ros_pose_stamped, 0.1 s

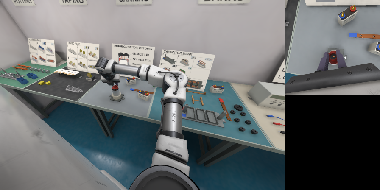R 637 503 122, 41 25 -88, 53 -85 1, 24. Base. Camera 242 42 535, 64 37 -67, 50 -87 0
pose: {position: {x: 0.6369, y: 0.5031, z: 0.1218}, orientation: {x: -0.931, y: -0.268, z: -0.240, w: 0.066}}
gripper: {position: 0.0243}
base: {forward: 0.0000, left: 0.0000, turn_left: 0.000}

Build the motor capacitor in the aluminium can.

pose: {position: {x: 0.6360, y: 0.5027, z: 0.1196}, orientation: {x: -0.923, y: -0.266, z: -0.269, w: 0.073}}
gripper: {position: 0.0117}
